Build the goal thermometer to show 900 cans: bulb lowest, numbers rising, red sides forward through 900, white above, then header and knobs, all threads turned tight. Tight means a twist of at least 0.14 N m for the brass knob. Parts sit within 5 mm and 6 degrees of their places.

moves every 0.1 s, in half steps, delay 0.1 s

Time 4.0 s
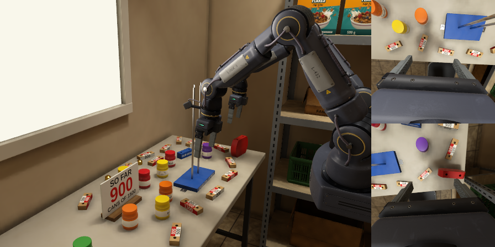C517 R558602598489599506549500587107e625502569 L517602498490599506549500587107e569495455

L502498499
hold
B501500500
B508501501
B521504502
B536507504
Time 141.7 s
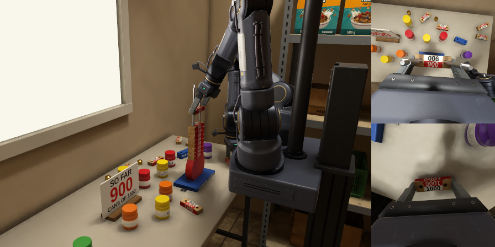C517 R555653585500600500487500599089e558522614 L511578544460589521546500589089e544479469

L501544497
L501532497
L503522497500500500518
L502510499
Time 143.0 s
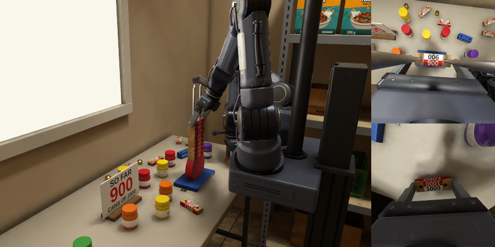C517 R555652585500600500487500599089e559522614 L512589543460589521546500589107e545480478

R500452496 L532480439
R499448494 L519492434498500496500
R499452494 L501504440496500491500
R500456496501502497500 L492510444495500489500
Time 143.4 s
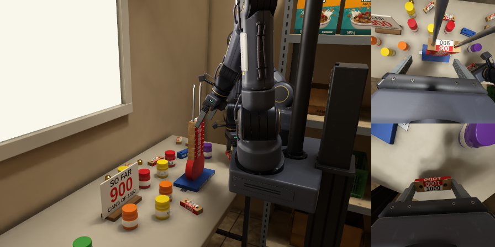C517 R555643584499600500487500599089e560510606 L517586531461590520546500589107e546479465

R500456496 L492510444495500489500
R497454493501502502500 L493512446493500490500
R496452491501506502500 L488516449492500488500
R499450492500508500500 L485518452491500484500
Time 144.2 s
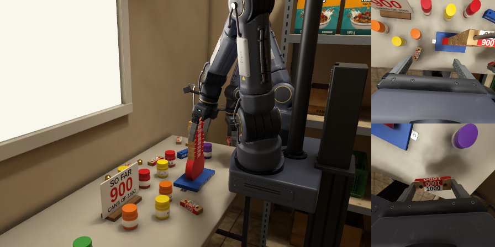C517 R554623582500600501495499600089e578492593 L511593511480597510547500588107e540481451

R483386464500522500500 L461538419485500472500
R479384454498522501500 L465534432487500477500
R477386449498522501500 L475526450492500486500
R474388444497524499500 L484516470
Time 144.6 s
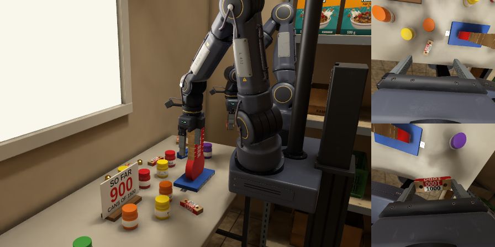C517 R550600574499600501510499600089e600484585 L503601496499600501546500589107e534481454

R471388441499524498500 L490508483499502498500
R467390438500524500500
R463390438500524500500
R463392442500524500500 L502498499
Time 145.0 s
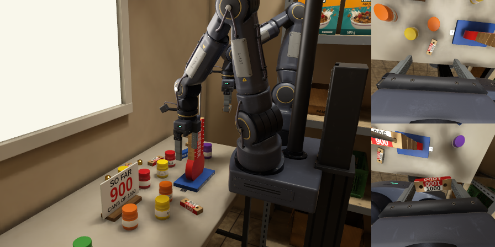C517 R543576561500600501526499596089e611483580 L501602493501600500546499589107e532482456

R461390452500524500500
R459386464500524500500
R452390480500520500500
R437398502500512500500
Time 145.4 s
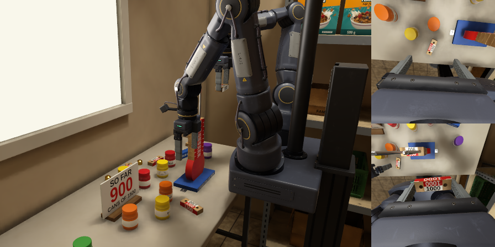C517 R535552552500600501542499591089e608483580 L501602493500600500546500589107e532482456

R424416506500508500500
R418448484
R422472463
R438486456
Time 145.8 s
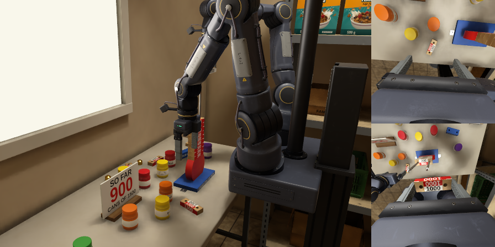C517 R520537550501600500546500589089e594483580 L501602493500600500546500589107e532482456

R457494464
R477498478
R489498490
R496498495
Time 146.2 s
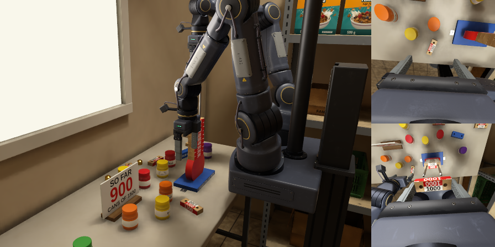C517 R512536544500600501546499589089e582484578 L501602493500600500546500589107e532482456

hold
hold
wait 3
R503500503 L503500503
hold
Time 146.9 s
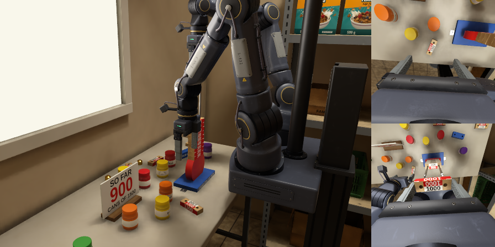C517 R511536543500600500546499589089e581484577 L501602493500600500546500589107e532482456

hold
hold
R504516498 L502498499
R504534500
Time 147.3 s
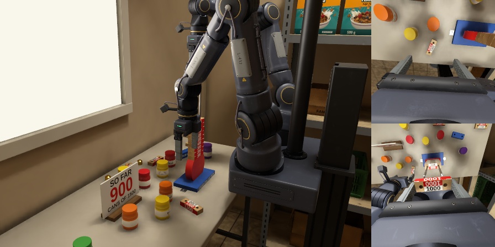C517 R511536544500600500546500589089e581484578 L501603493500600500546500589107e532482456

R503544501
R503544501
R502538499
R502532499
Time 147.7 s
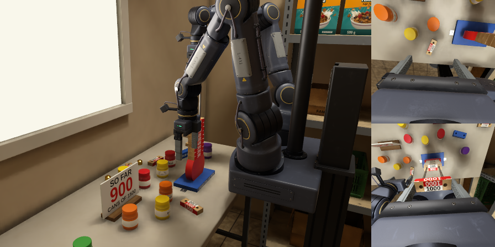C517 R511546544500600501546499589089e581485578 L501602493500600500546500589107e532482456

R503526501
R503518501
R502512499
R504508498
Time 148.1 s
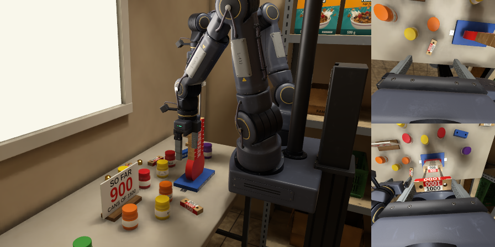C517 R511551544500600500546500589089e581485579 L501602493500600500546500589107e532482456

hold
R503500501
hold
hold
R502508499502500504500
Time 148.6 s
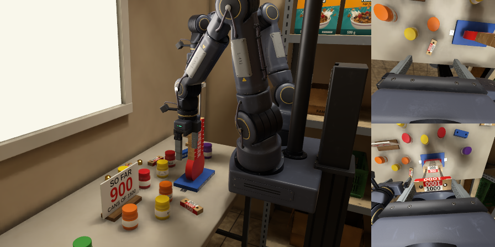C517 R511552544500600500546500589089e581485579 L501602493500600500546500589107e532482456

R502516499504500509500
R502524499508500518500
R502528499512500527500
R503530501517500532500
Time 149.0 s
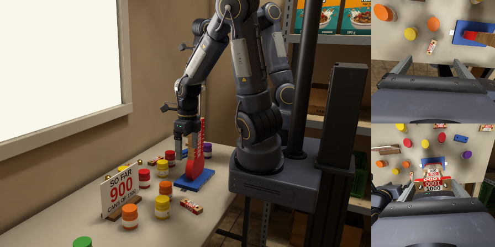C517 R511557544488599506546500589089e585484578 L501602493500600500546500589107e532482456

R503528501517500532500
R501530502517500532500
R500530500516500530500
R500532500514500526500
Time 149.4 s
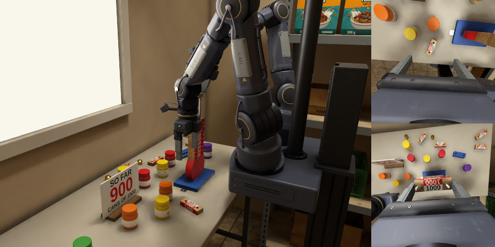C517 R511562544468593517546500589089e590482577 L501602493500600500546500589107e532482456

R500534500511500524500
R502542499504498509500
R503550501498498495500
R503554501
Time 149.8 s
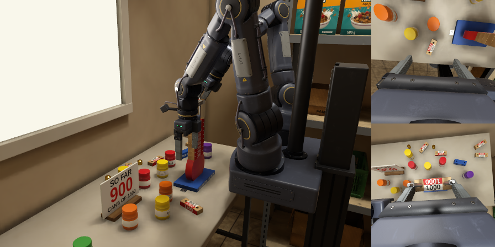C517 R511571544457588522546500589089e589482575 L501602493500600500546500589107e532482456

R502554499
R502548499
R502540499
R502528499
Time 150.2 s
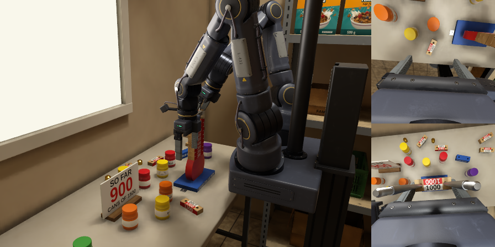C517 R511582544459589521546500589089e582483573 L501602493500600500546500589107e532482456

R502518499500500500518
R502508499
hold
hold
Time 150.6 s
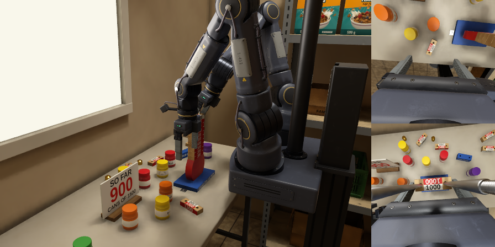C517 R510585544459589521546500589104e579483572 L501602493500600500546500589107e532482456

hold
hold
R512494497
R523486492
R540478486
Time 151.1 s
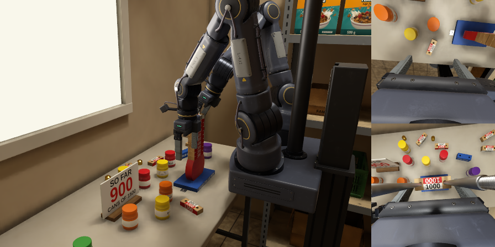C517 R512585544459589521546500589107e580483572 L501602493500600500546500589107e532482456

R557472490
R577476511499500498500
R588490539
R577516573498496495500
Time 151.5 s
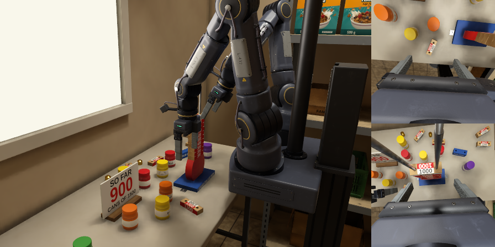C517 R525580544460589521546500589107e592482575 L501602493501600500546500589107e532482456

R557538597497492493500
R533550610495490489500
R514554614494488487500
R497552615496486486500
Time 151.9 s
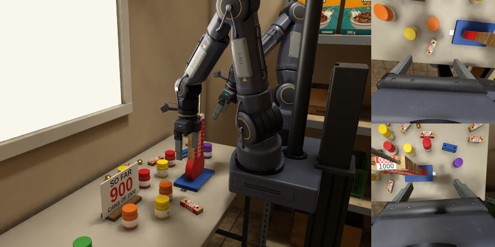C517 R535588565464592515540500592107e610483580 L502602493500600500546500589107e532482456

R485548617496486486500
R470544617496486486500
R461540617496486486500
R455538613498486486500
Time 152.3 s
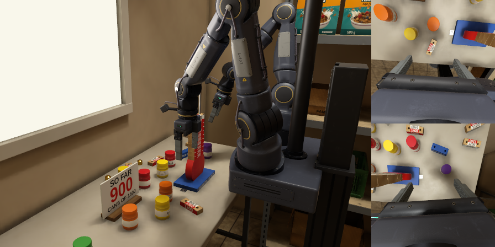C517 R531599589472596508530501595107e602484584 L501602493500600500546500589107e532482456

R449534611498486486500
R442532610499486487500
R439532609499486487500
R438532605498486486500
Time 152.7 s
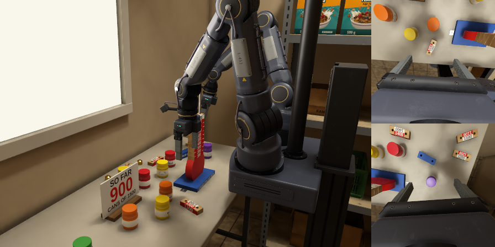C517 R520606613481598504520500598107e586491596 L501602493500600500546500589107e532482456

R437532603498486486500
R438536601499488487500
R438542601501488487500
R441550597501486488500
